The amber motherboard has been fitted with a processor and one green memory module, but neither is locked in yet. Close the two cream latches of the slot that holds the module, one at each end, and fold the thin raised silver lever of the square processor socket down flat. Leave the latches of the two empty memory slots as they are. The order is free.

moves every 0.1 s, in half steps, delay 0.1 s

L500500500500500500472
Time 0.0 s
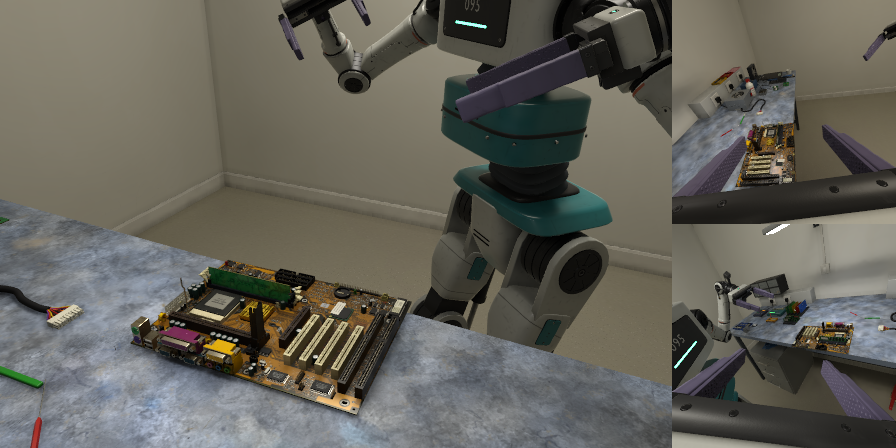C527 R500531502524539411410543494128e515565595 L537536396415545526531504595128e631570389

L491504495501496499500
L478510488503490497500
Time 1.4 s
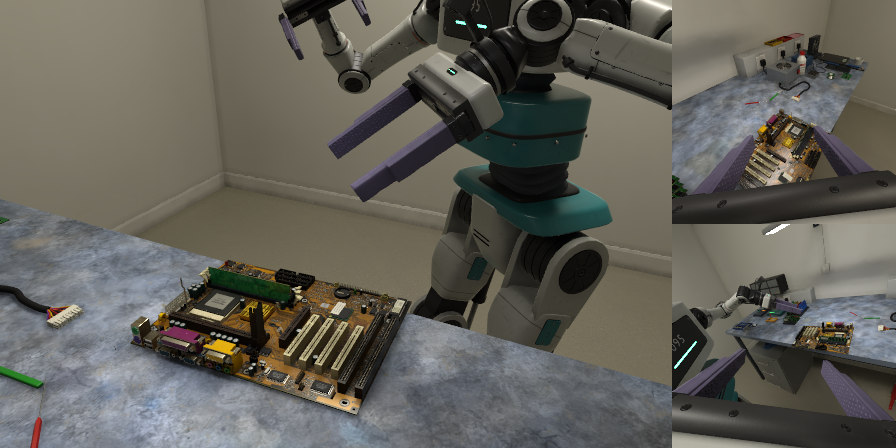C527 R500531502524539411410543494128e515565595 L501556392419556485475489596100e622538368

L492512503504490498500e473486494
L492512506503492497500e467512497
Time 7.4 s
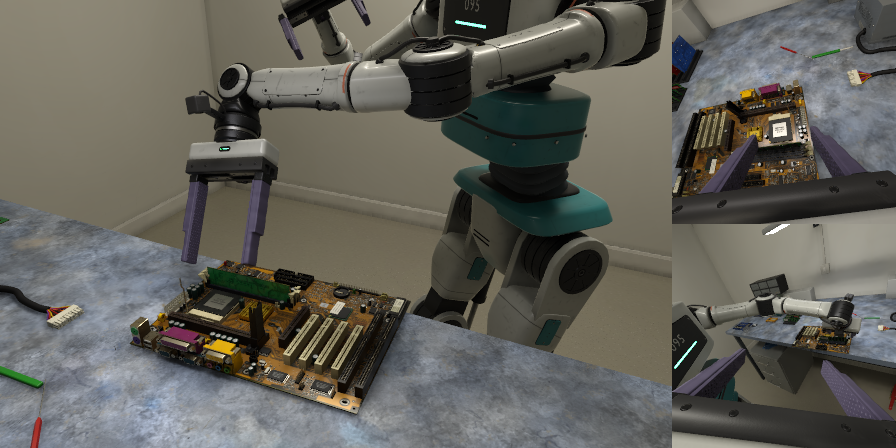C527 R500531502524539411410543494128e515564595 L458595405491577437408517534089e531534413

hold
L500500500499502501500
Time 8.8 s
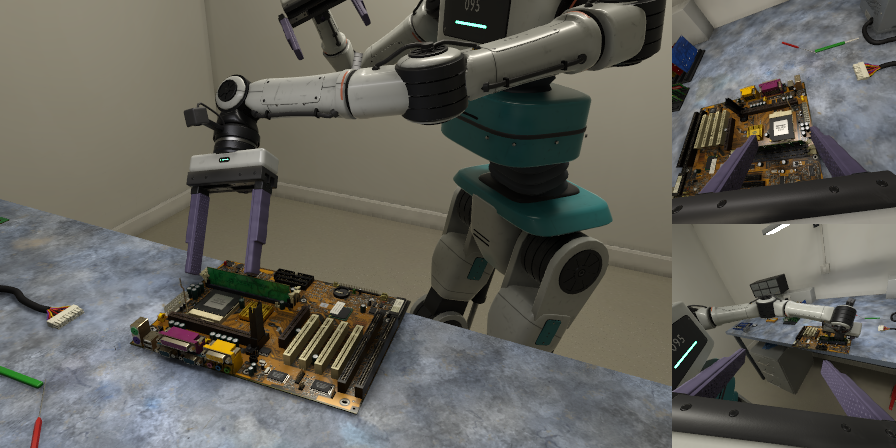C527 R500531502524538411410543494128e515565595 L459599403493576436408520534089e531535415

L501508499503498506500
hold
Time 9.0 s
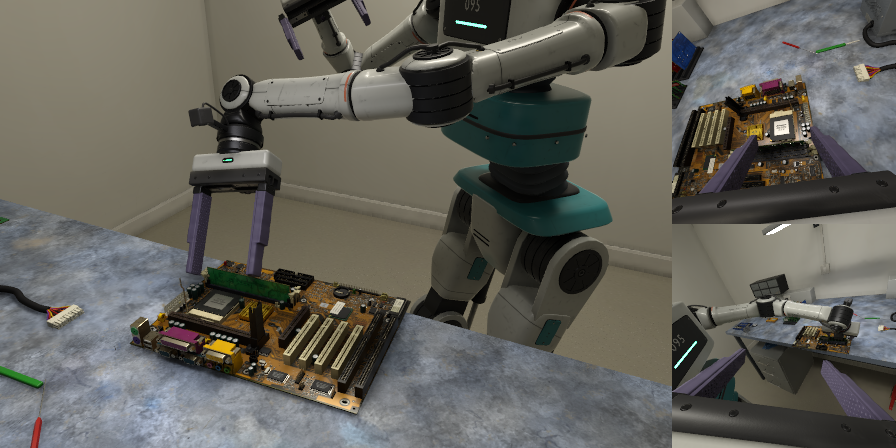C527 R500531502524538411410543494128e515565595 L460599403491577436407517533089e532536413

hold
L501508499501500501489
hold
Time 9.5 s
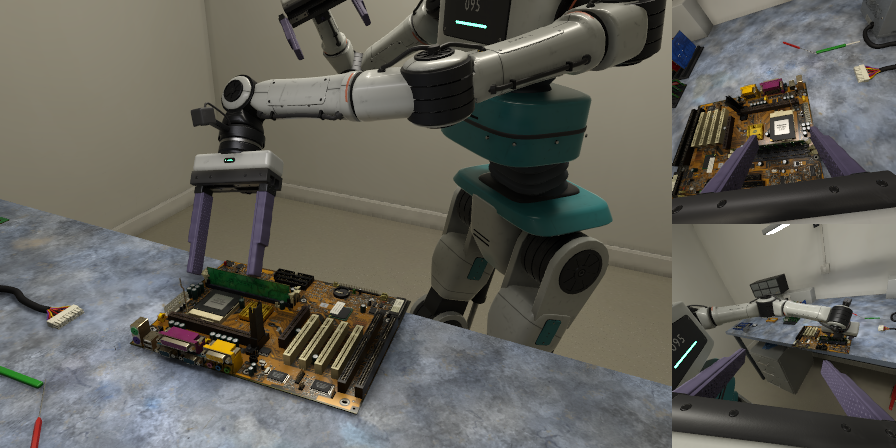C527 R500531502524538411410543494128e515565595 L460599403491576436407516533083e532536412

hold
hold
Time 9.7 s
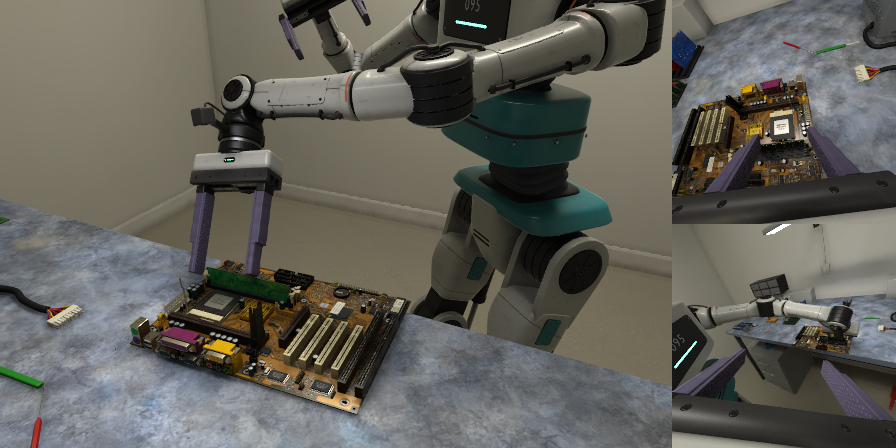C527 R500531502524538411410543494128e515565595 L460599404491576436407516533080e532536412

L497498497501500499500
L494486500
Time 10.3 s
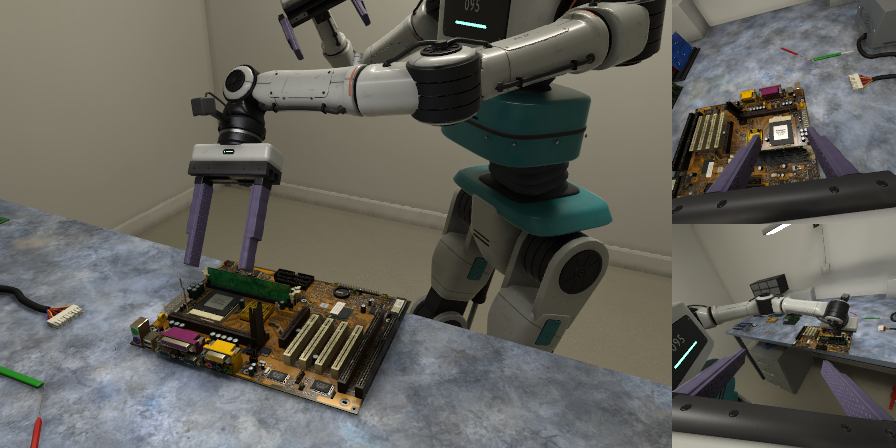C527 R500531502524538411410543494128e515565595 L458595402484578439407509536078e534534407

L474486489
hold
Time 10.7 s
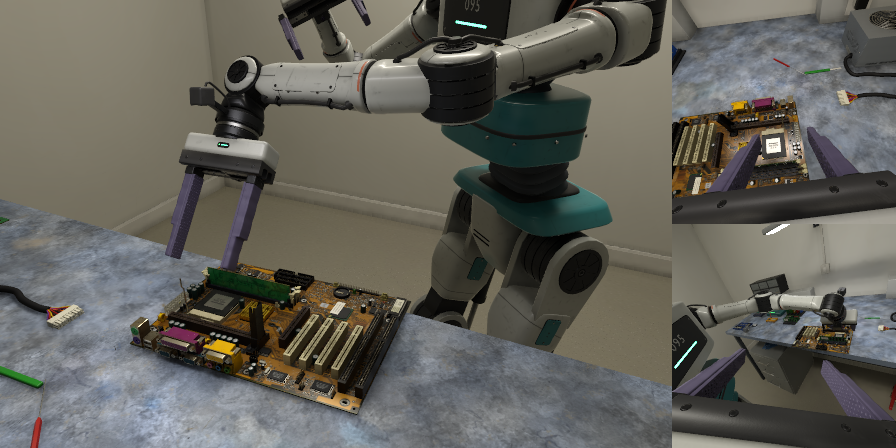C527 R500531502524539411410543494128e515565595 L453592399476577441408500538078e535533404

hold
L491492480497502503460
L483482459494502503460
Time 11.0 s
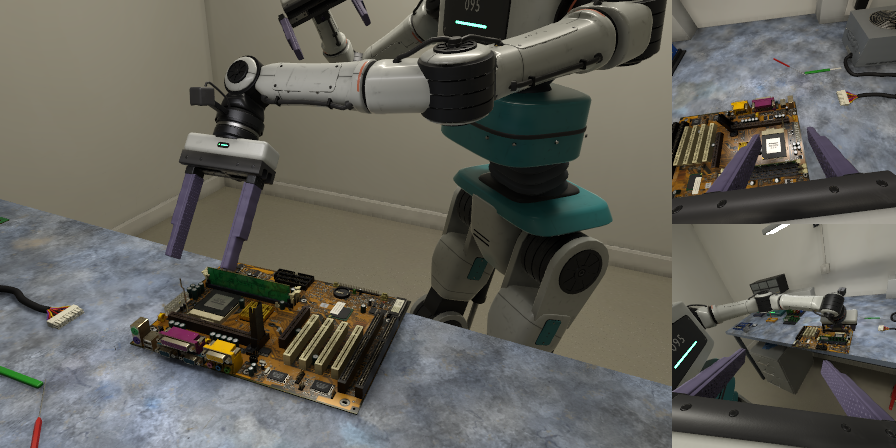C527 R500531502524539411410543494128e515565595 L453592399476577441408500538078e535533404

L480480448494500503460
L479486452
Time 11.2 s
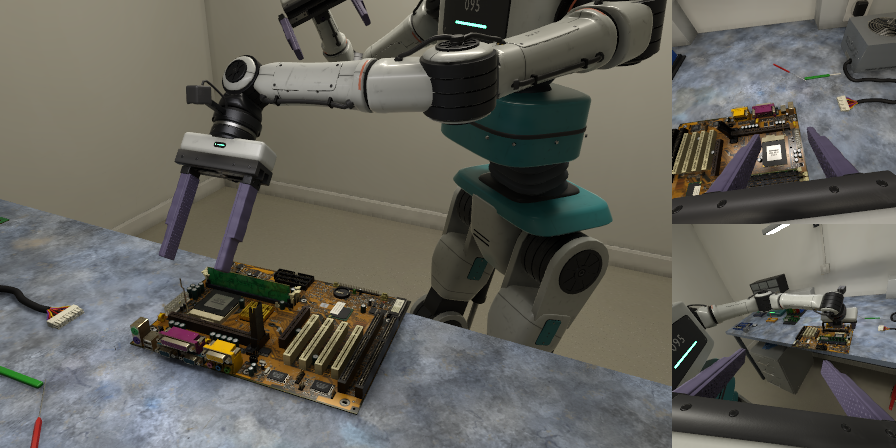C527 R500531502524539411410543494128e515565595 L452590395475576440408500539078e536532403

L481494459500500500460
L485500469500500500460
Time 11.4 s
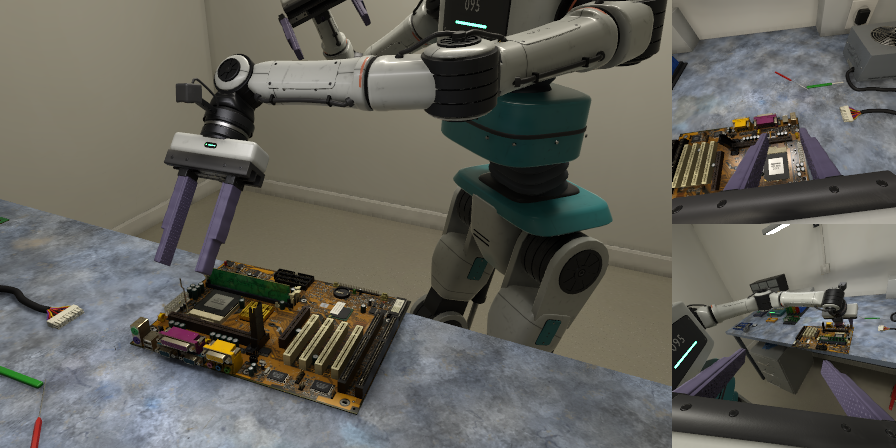C527 R500531502524538411410543494128e515565595 L450588390474575439408500539042e536531402

L491508480500500500462
L496514490
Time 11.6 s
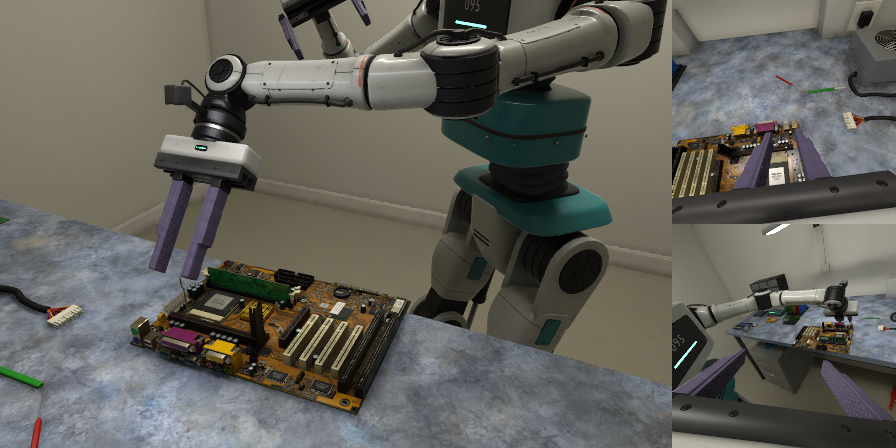C527 R500531502524539411410543494128e515565595 L448588386475575439408500539038e536531403

L500516500
L503512508
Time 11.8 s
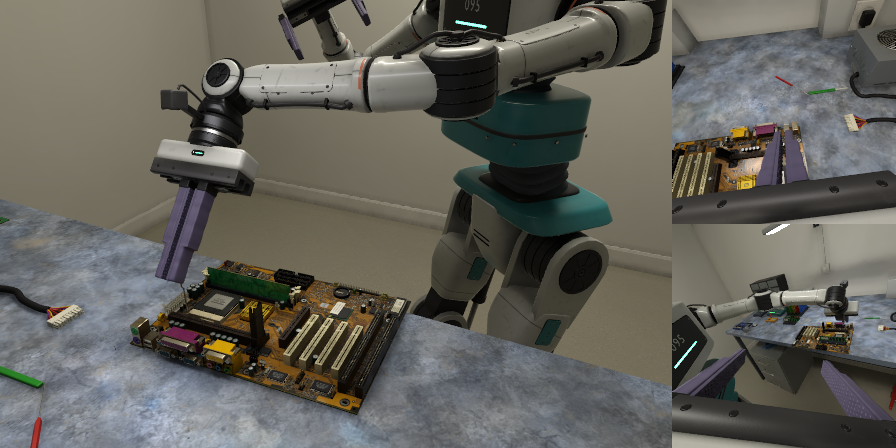C527 R500531502524539411410543494128e515565595 L447590385475575439408500539000e536531403

L508508518
L512506525
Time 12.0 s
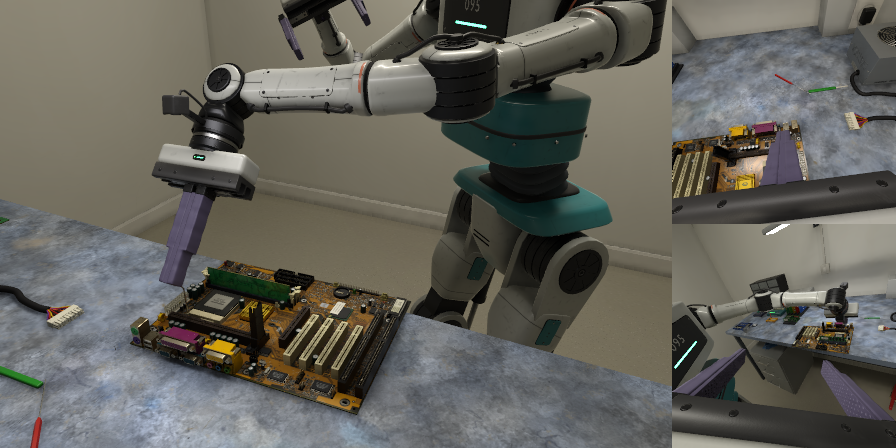C527 R500531502524539411410543494128e515565595 L448591386475575439408500539000e536532403

L515506531503500500500
L516510532506500497500
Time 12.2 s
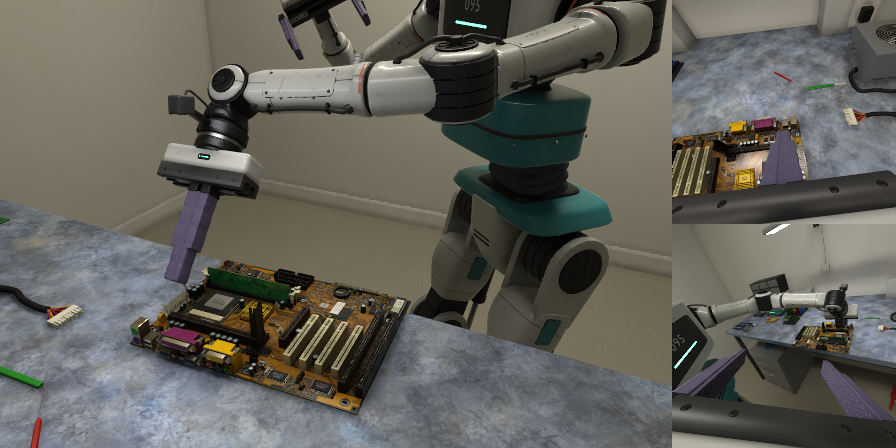C527 R500531502524539411410543494128e515565595 L449591388474575439408500539000e536532403

L515514534506500497500
L514520532506500497500
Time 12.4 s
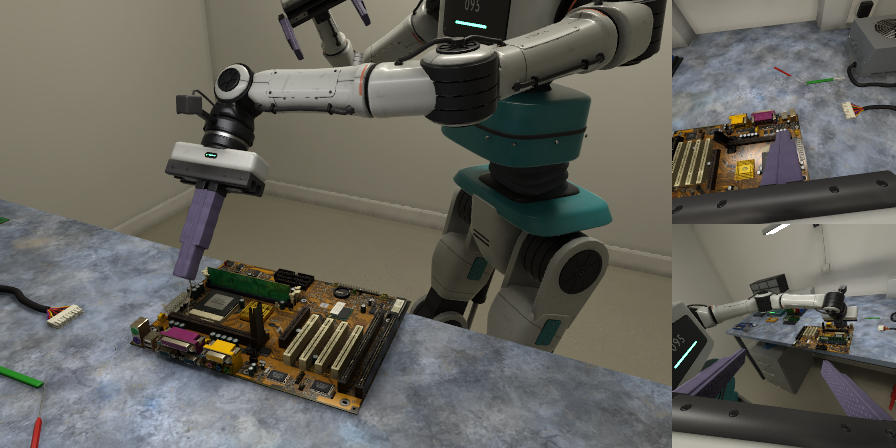C527 R500531502524539411410543494128e515565595 L450592392475577441408500539000e536533402

L512526528506500497500
L509530522506500497500
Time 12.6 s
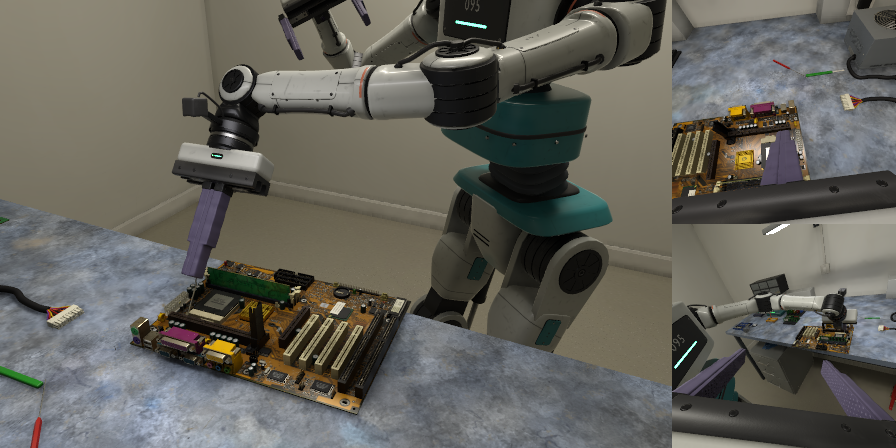C527 R500531502524538411410543494128e515565595 L452594395475578442408500539000e536534403

L506530517
L504526510504500498500
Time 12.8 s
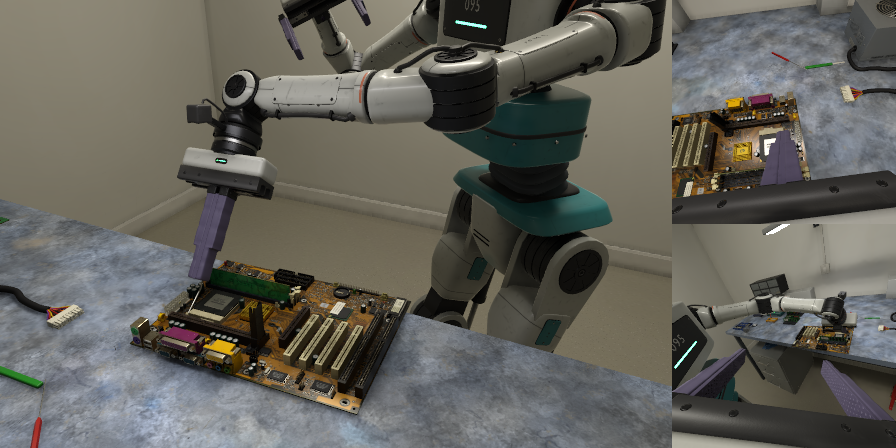C527 R500531502524539411410543494128e515565595 L453598398476579444408500539000e536535403

L504524507
L503520503
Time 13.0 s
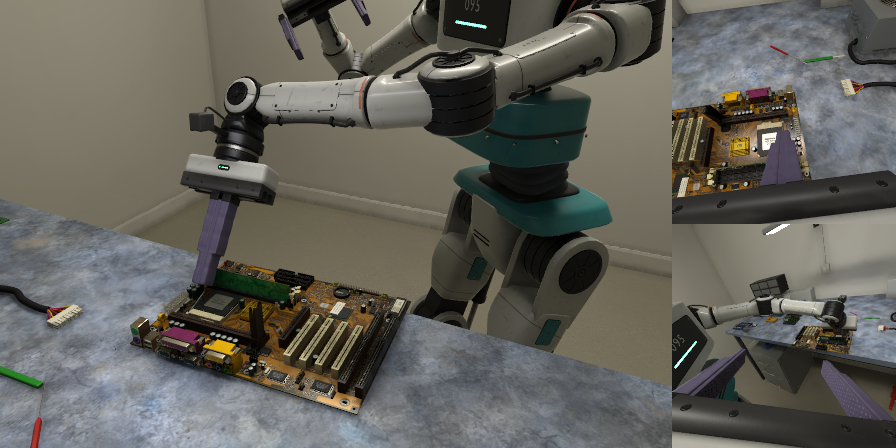C527 R500531502524538411410543494128e515565595 L453601399477580445408500539000e536537404

L501520501501500499500
L500522500
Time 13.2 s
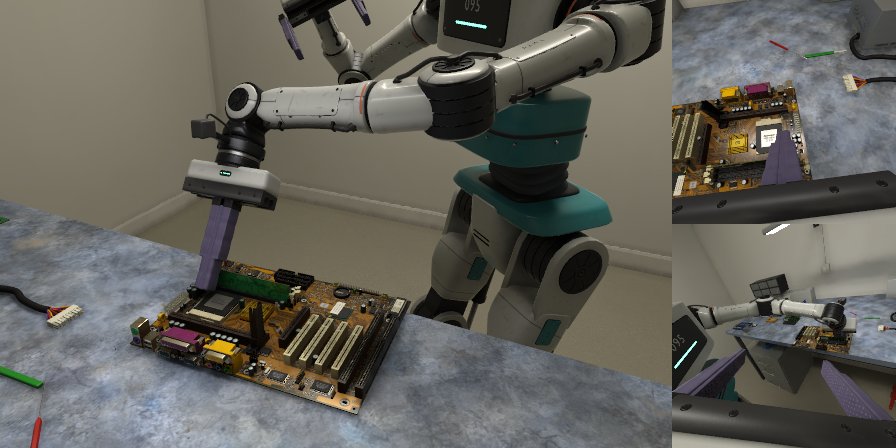C527 R500531502524539411410543494128e515565595 L454603400477580445408500539000e536538404

L500530500
L499532499
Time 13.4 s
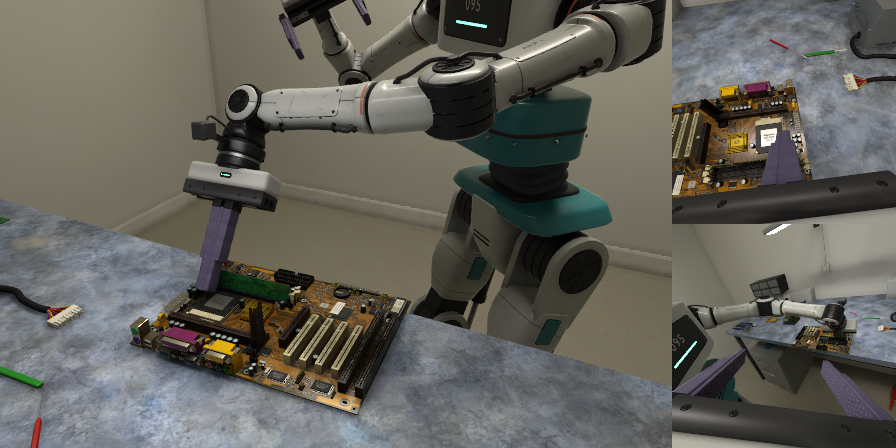C527 R500531502524538411410543494128e515565595 L454603400477580445408500539000e536538405

L499534499
hold
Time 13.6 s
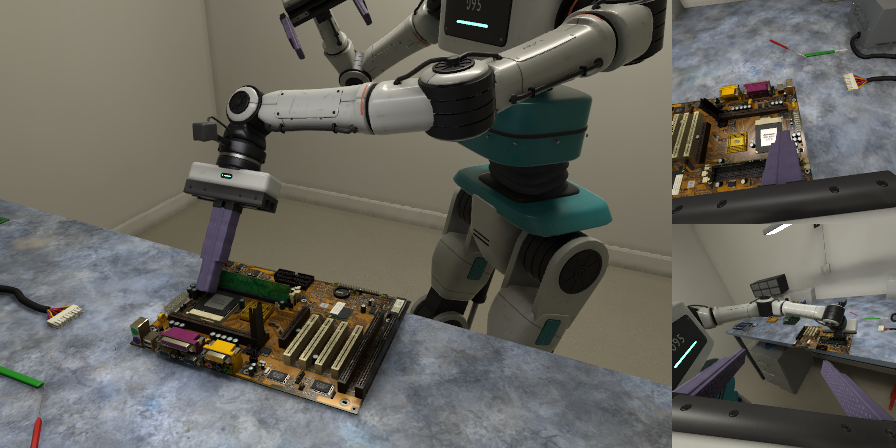C527 R500531502524538411410542494128e515564595 L454603400477580445408500539000e536538405

hold
L499492499504500498540
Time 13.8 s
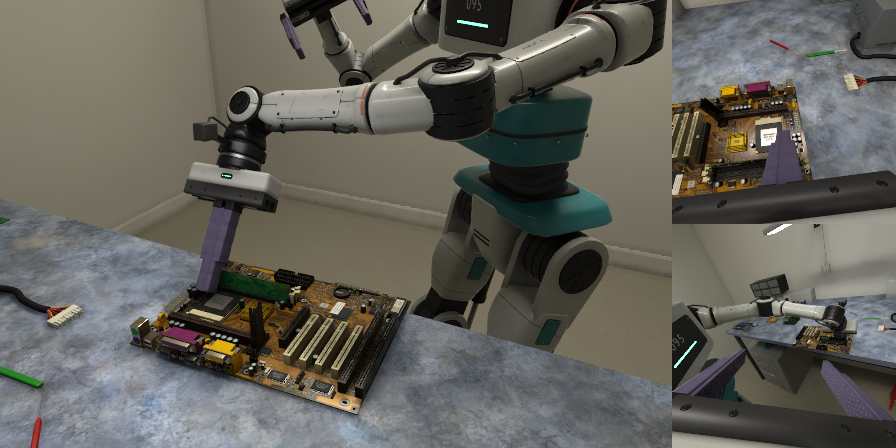C527 R500531502524538411410542494128e515565595 L454603400477580444408500539000e536538405

L499448499504500498540
L500408503500500500540
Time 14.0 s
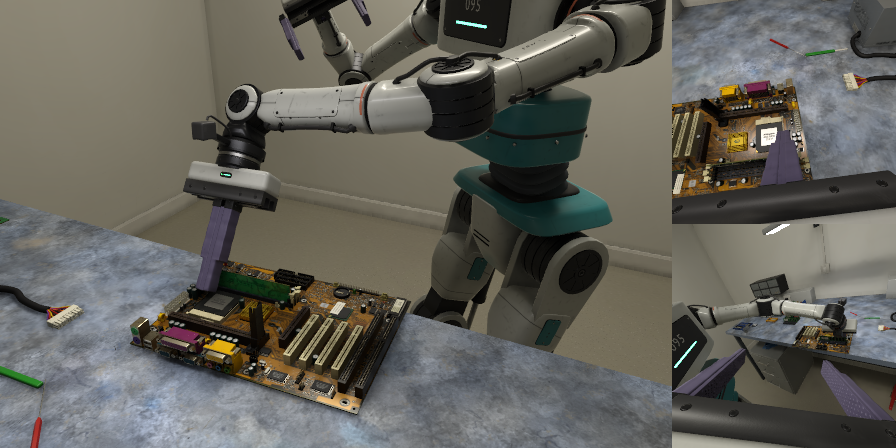C527 R499531502524539411410543494128e515565595 L454602400477581445408500539000e536538405

L509394517496500502540
L515402531494500503540
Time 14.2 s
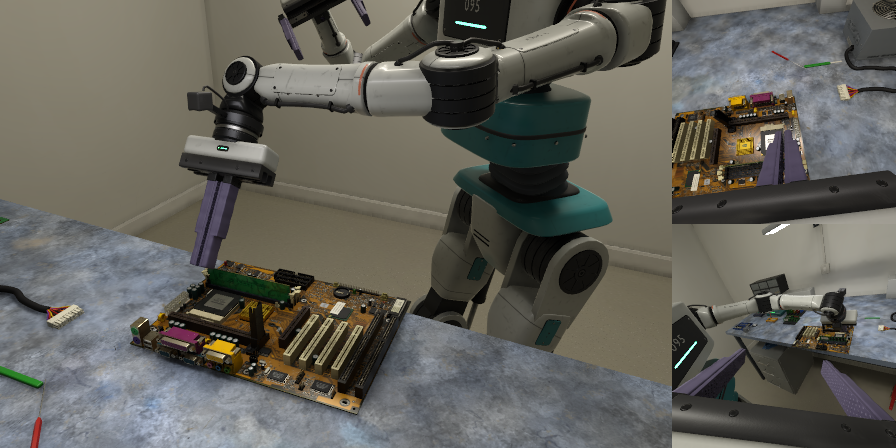C527 R500531502524538411410543494128e515565595 L454590401477580445408500539015e536533403

L518416542493500502540
L518434542493500502536
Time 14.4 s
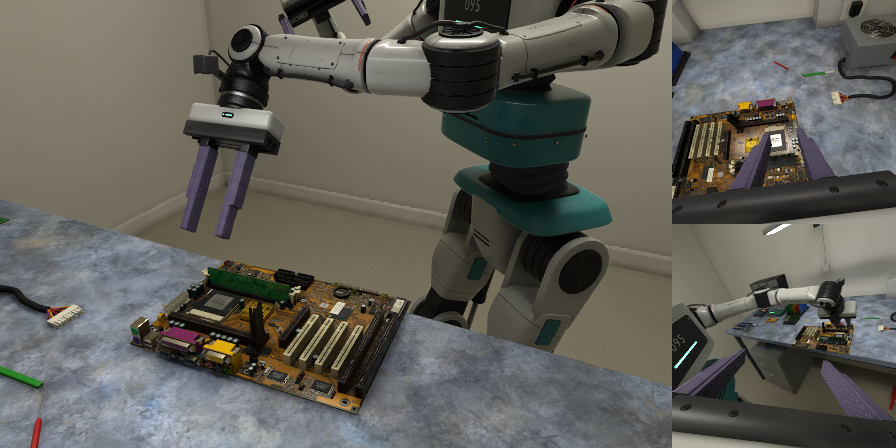C527 R500531502524539411410543494128e515565595 L456580404476579443408500539054e536529402

L515450536494500503500e492472512
L509474520e494476506
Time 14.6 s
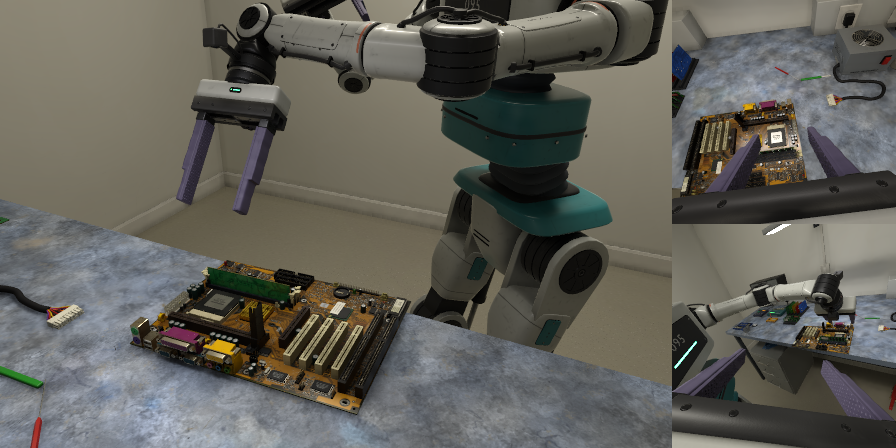C527 R500531502524538411410543494128e515565595 L458574409475577441408500539080e535525403

L504494507
hold
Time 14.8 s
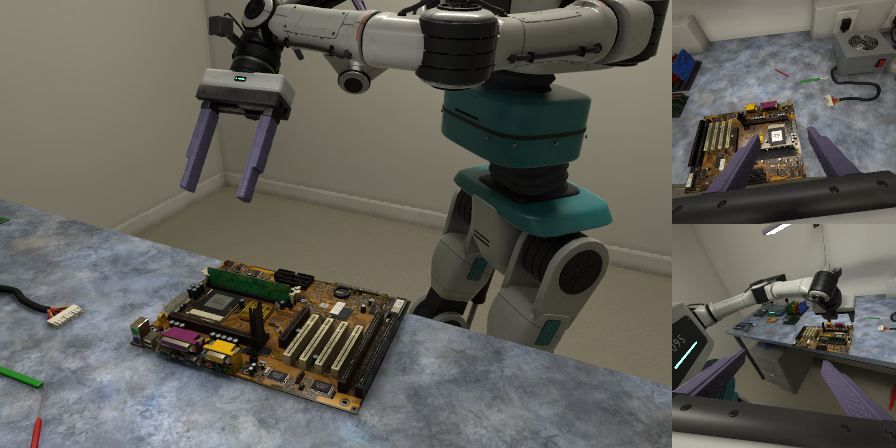C527 R500531502524539411410543494128e515565595 L459572411474576441408500539080e534522404

hold
hold
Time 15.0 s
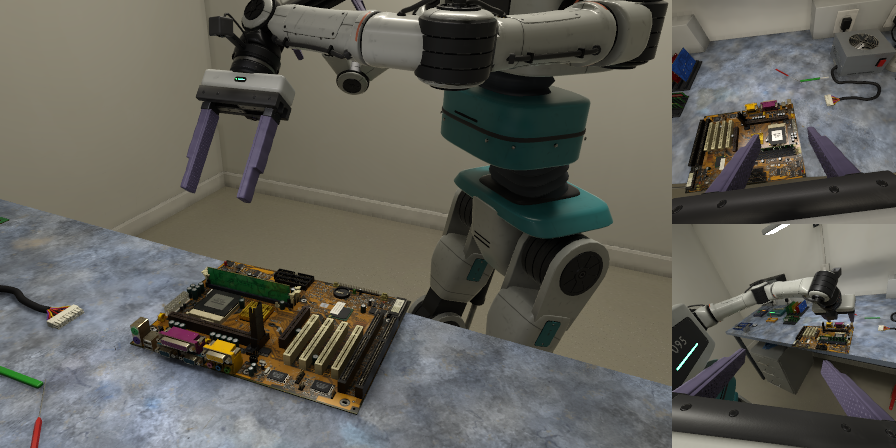C527 R500531502524539411410543494128e514565595 L459571411475576441408500539080e534522404

hold
hold
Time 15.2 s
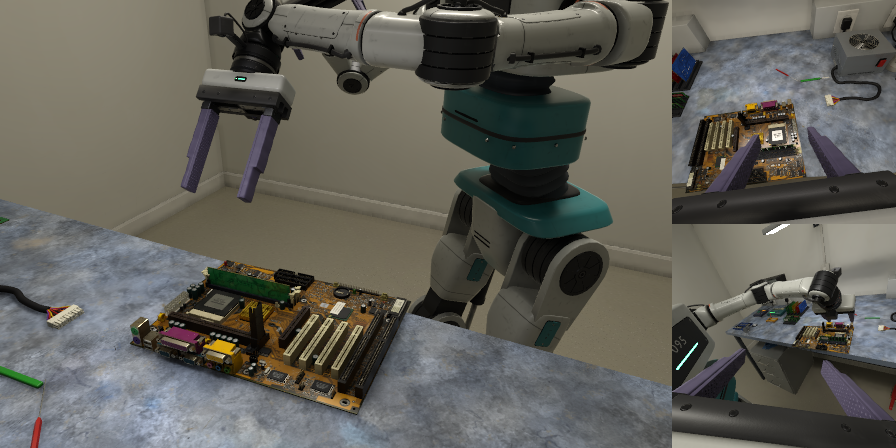C527 R500531502524539411410543494128e514565595 L459571411475577441408500539080e534522404

hold
hold
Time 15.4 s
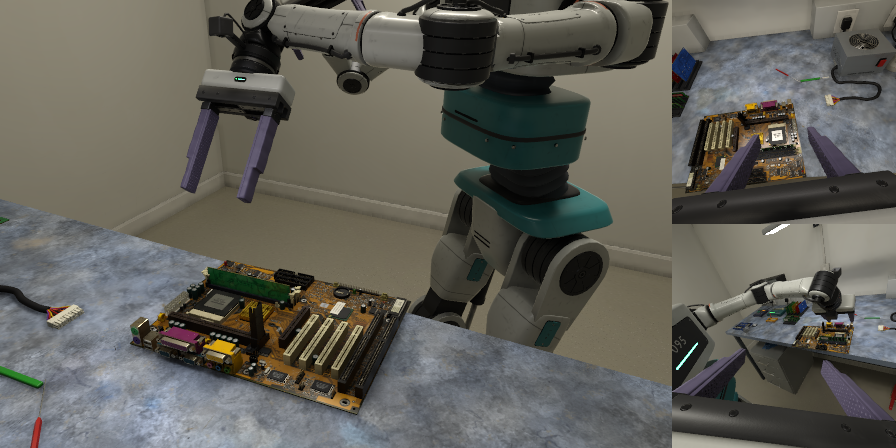C527 R500531502524539411410543494128e514565595 L459571411475577441408500539080e534522404

hold
hold
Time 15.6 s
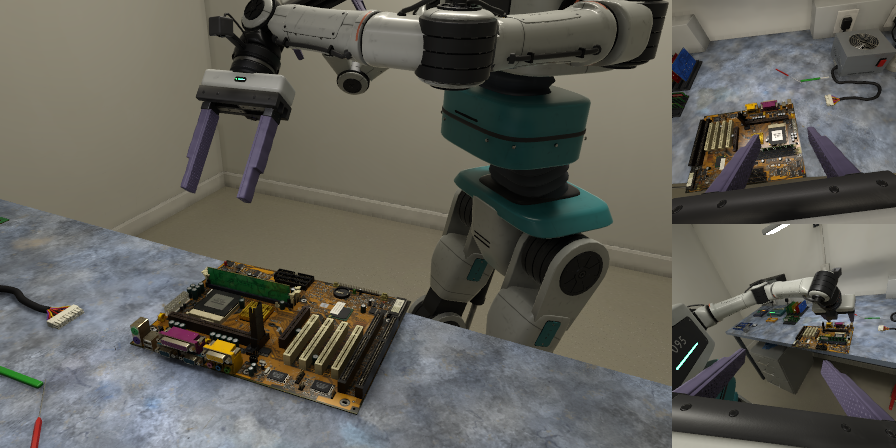C527 R500531502524539411410543494128e514565595 L459571411475577441408500539080e534522404

hold
hold
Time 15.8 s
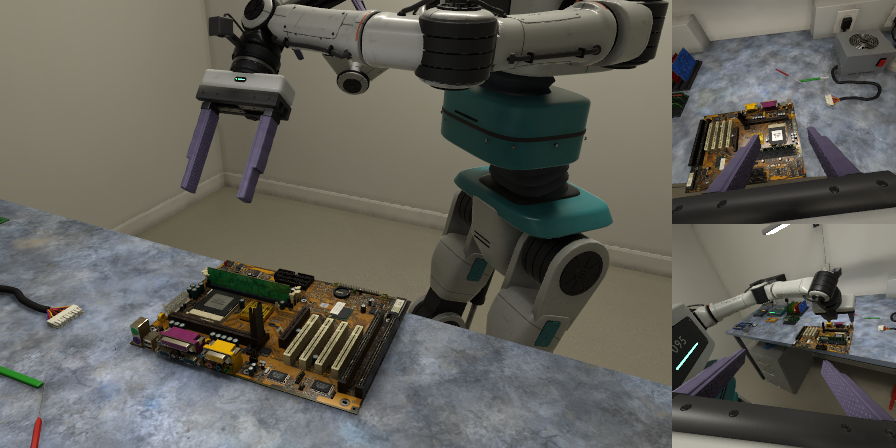C527 R500531502524539411410543494128e514565595 L459572411475577441408500539080e534522404

done
